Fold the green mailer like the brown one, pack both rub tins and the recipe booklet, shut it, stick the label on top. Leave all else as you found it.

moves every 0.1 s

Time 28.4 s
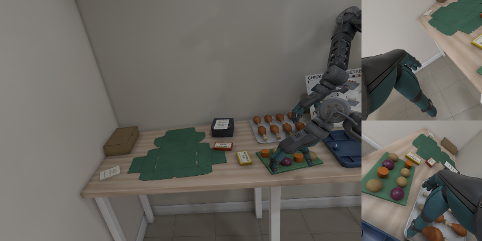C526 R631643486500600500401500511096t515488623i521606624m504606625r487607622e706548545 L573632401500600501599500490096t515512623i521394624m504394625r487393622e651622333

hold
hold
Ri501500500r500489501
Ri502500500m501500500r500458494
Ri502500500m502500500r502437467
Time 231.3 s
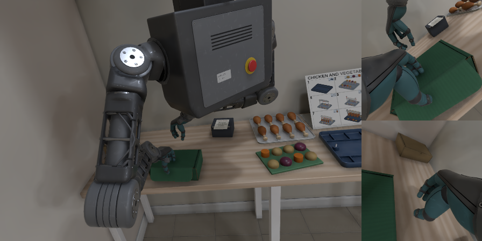C526 R474645499494600506431491572029t515525625i523569626m506569625r490540566e585602499 L462656456506597521471522407059t515490624i521416625m504415625r487416621e451588338

hold
R500504500t500494500i500506500m500506500 L500504498m500504500
R497516500500501500500t500489500i500511500m500511500 L498497497496501501500m500505500e504501500
R494529499500502500500 L497488496495502501500
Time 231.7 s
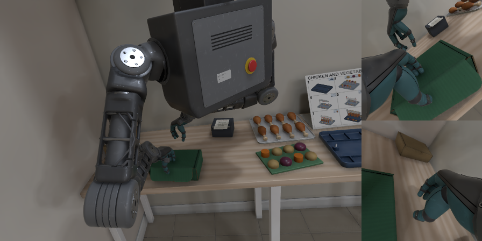C526 R474647500494600506432491573041t515519625i523575626m507575625r490540566e584603498 L462655456506598520470521407058t515490624i521416625m504416625r487416621e451588338

R493533496500502500500 L497479498495502502500
R494530495500502500500 L498476500495501502500
R497521495 L500477503495501501500
R498514495 L500479503495500501500m500499500
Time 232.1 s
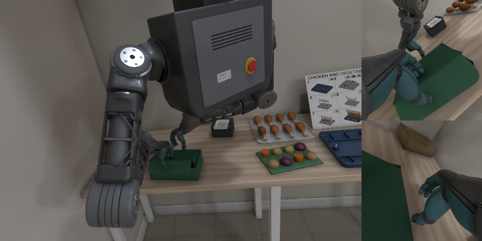C526 R472659498494600506434492574051t515514625i524580626m507580625r490540566e581605494 L461647455504599513468514406056t515490624i521417626m504419625r487416621e451588338

R499506496 L499487502m500498500
L500495501
Lm500498500
hold
hold
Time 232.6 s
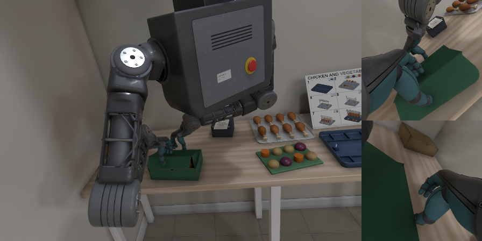C526 R472661497494600506434491574051t515514625i524580626m507580625r490540566e581606493 L461643456504599511468511406058t515490624i521417626m504417625r487416621e452589339

hold
R499500501
L501500500
hold
hold
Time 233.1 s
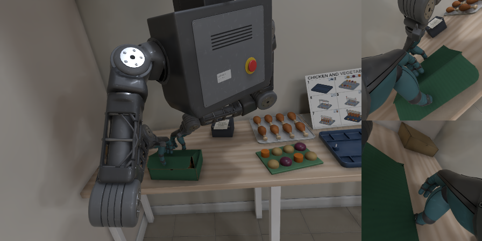C526 R471661497494600506434491574051t515514625i524580626m507580625r490540566e581606493 L462643456504599511468511406058t515490624i521417626m504417625r487416621e452589339

hold
Lt500502500i500499500m500499500r500499500
R500498499 L500502499499500501500t500509500i500491500m500491500r500491500
R500497497 L501504497500501500500
R500496496 L501507497506501498500
R500497496 L500510497512501496500
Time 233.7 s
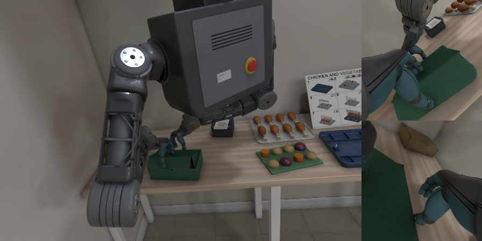C526 R471660497494600506434491574051t514514625i524580626m507580625r490540566e581606493 L462645455504599513467514407074t515498624i521408626m504408625r487408621e451588338

R500498497 L500512498516500495500
L501512500517500494500
Rt501499500 L501511503515500494500
Rt502499500 L501509506513500495500t501500500
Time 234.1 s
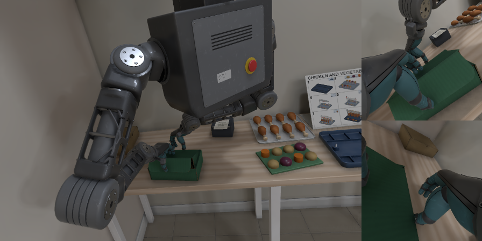C526 R471659496494600506434491574051t514514625i524580626m507580625r490540566e581606493 L462649456512593534469536412076t514499624i521408626m504408625r487407621e438581335

L503507509511500496500
L501507507508500498500
Lt501498500
L500502501
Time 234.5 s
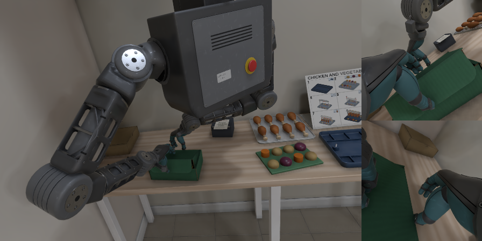C526 R471659496494600506434491574051t514514625i524580626m507580625r490540566e581606493 L462652459515589544470546416078t516501624i521408626m504408625r487407621e423577342

Rt502498499 Lt500497500
Lt500497501
Lt500496501
Rt502497500 L500499501i500505500m500506501r500507500
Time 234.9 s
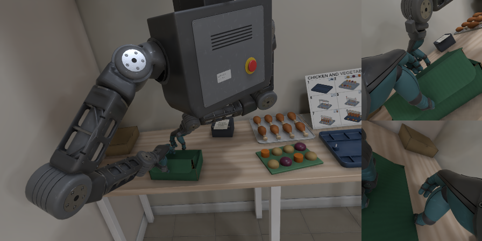C526 R471659496494600506434492574051t515514624i524580626m507580625r490540566e581606493 L462652459515589544470546417077t515500624i521408626m504408625r487407621e422577342

L499497501501500499500t500496500i500501500m500501500r500506500
Rt502497501 L498494501502500499500t500491500i500503500m500501500r500504500
L498492501503501499500t500490500i500502500m500501499r500502500
L499492501504500499500i500503500m500502500r500502500
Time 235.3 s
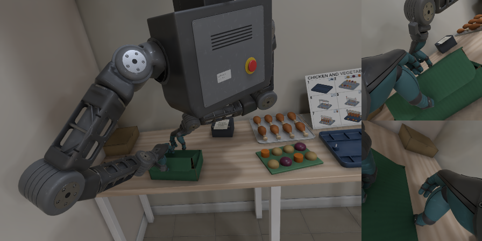C526 R471659496494600506434492574052t515513624i524580626m507580625r490540566e581606493 L462650459516587546471548418070t516496624i521411626m504410625r487413621e417575345

L499491501505500498500t500492500i500504500m500503500r500503500
L500491499506500498500t500492500i500504500m500504500r500504500e475486515
Re498500503 L499492499508500497500t500492500i500504500
Rt503499500 L499493499508500497500t500492500i500503500m500504500r500504500
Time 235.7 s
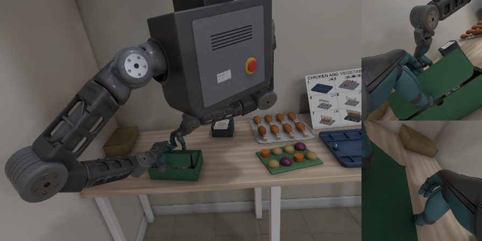C526 R471659496494600506434492574052t514513624i524580626m507580625r490540566e581606493 L461646459518583553472556422061t515491624i521416626m504415625r487417621e407569350

L500494502503500499500t500492500i500504500m500504500r500504500
L502494505497500501500
Lt500493500i500504500m500503500r500503500
Lt499500500i500499500m500501500r500498500
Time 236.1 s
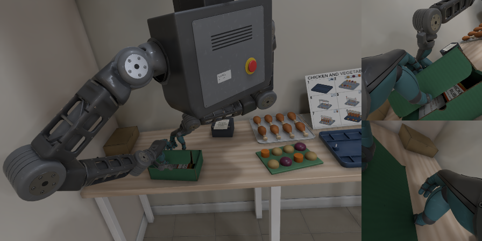C526 R471659496494600506433492574052t515513624i524580626m507580625r490540566e581606494 L461644460518583553473556422053t515487624i521420626m504419625r487421621e407569350

R499500499 Li500499500r500497500
hold
Li500505500m500505500r500504500
L498501501504501499500
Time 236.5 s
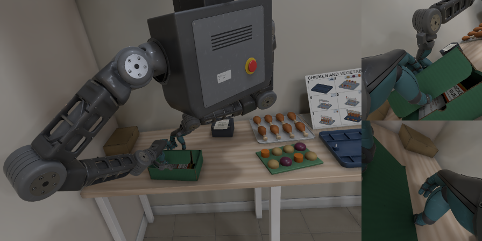C526 R471659496494600506433492574052t515513624i524580626m507580625r490540566e581606494 L461644460518583553473556422053t515489624i521420626m504420625r487420621e407569350

Rt503500501 L497502502507502498500
L497503503507502498500t501490499m500499500r500503500
L500505503t500490499i500502499
L501506504499501500500t500490499i500504499m500501500r500504500
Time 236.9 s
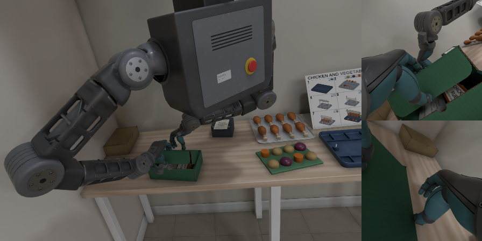C526 R471659496494600506433492574052t515513625i524580626m507580625r490540566e581606494 L461645461522578559472562427048t515486624i521423625m504422625r487425621e405569354

Rt502499500 L501507504496500501500t500493500i500505499
L500510501500500500500t500493500i500506500r500503500
Rt502499499 L500513497504500498500r500501500
L500513497501500499500i500504500m500501500
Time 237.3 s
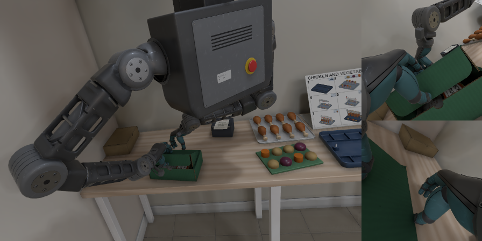C526 R471659496494600506433492574051t515514625i524580626m507580625r490540566e581606494 L461648461522578559472563427044t515485624i521426625m504424625r487428621e405571355

L501511499495500502500t500492499i500504499m500502500r500501500
L501506501489500505500
L504501503486500505500i500503500
L508497506489501504500
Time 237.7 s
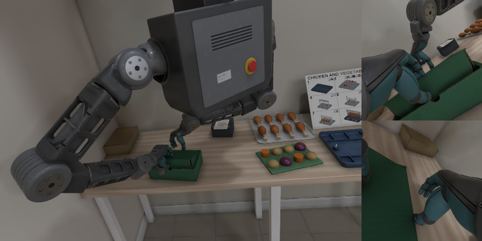C526 R471659496494600506434491574051t515514624i524580626m507580625r490540566e581606494 L461651461518585549470552420042t515484624i521427625m504426625r487429621e410573351

L504498502491501503500
L500499498492501503500t502492500e563523472
L497501495492500503500t502494500i500501500e555518481
L497502497494499503500t501496500i500501500m500501500e536512491
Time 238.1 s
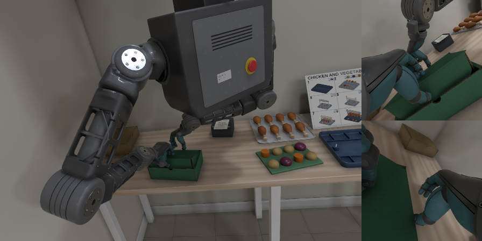C526 R471659496494600506433492574051t515513624i524580626m507580625r490540566e581605494 L462650461515591539467542415044t515484625i521426625m504424625r487429621e432582340

Rt503498501 Lt500497500i500501500m500501500
hold
Lt500494499i500504499m500503499
L499501500t500490499i499505499
Rt502501500i500497500m500498500 Lt500491499
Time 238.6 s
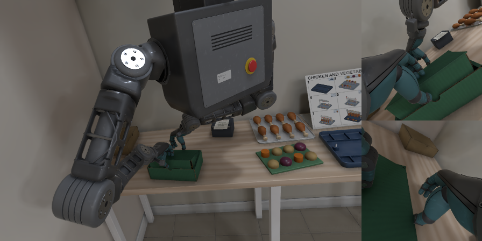C526 R471659496494600506434492574052t515513625i524580626m507580625r490540566e581606494 L462650460514592537467539414046t516486625i521425625m504424625r487429621e436583339

Rt500508500i500492500m500492500 L499501498496501501500t500496500i500501500m500501500
Rt500511498i500495499m500495499r500500499 L498501496490501504500t500501500i501499500m500499500
R504492503500502500500t501525495i499489498m499489497r500500497 L497503494487500505500t500504500i501497500m500497500r500497500
R509480508501504500500t503535488i498482495m499483494 L497505493488500505500t500507500i500495500m500495500r500495500
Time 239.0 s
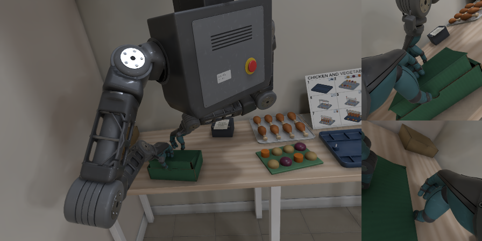C526 R472658496494600506434492575031t516526623i523572625m506572624r490540565e581606494 L461651459510596527465529411048t516486625i522423625m504422625r487428621e443586339

R509469509501504500500t499495501i500501500m500501501r501500500 L497508494491500503500i500492500m500494500r500488500e513507503
R506463505t499492503i501503501m500503502r500500502 L497512494494500502500t500502500i499494500m500496500e508504503
R504472502t498482506i502507503m501506504 L498517495i499496500e503503502
R502487500i501501501 L499521495498501501500e499503502
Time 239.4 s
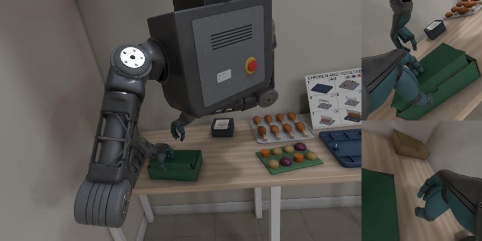C526 R475645498494600507437491577025t515529623i524569625m506570625r490540565e583604495 L460652457508597521464522409062t516491625i521414625m505414624r487417621e445587339

R501498500r500500501 L499522495t500499500m499502502
L499520495496500501500i499503501m499504503
Li499506501m499507503
Li499508501m499509504
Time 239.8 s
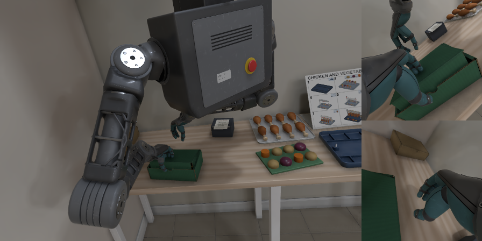C526 R475645498495600507437491577030t515524625i524569625m507570626r490540566e583604496 L460653457509596525465526410065t515490625i521410625m505410623r487416621e443586338

Li499509501m499510504
Li499510501m499511504
Li499510501m499512504
L499519494i499511500
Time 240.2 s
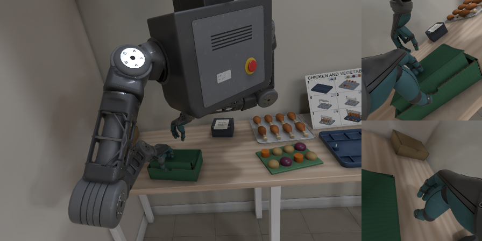C526 R475645499495600507437491577030t515524625i524569625m507570626r490540566e583604496 L460652458509596525465527410062t515490625i521413626m505412624r487416621e443586338

Li499511499m499512503
Lm499513503
Lt500499500i500506500m499510503r500502500
R496509499 L499517495t500496500i500506500m499507501r500505500
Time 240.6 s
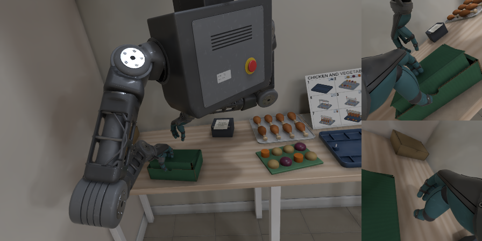C526 R475645499495600507437491577030t515524625i524569625m507570626r490540566e583604496 L460652458509596526465527410060t515490625i520415625m505413625r487416621e444586338

R490521499 L501512498494501501500i501505500m499506501
R486529498 L502508500495501501500t499496500i501505500m499505500
R486530498 L502505501497500500500i501505500m500505501
R490523495e489502496 L502504502499500500500
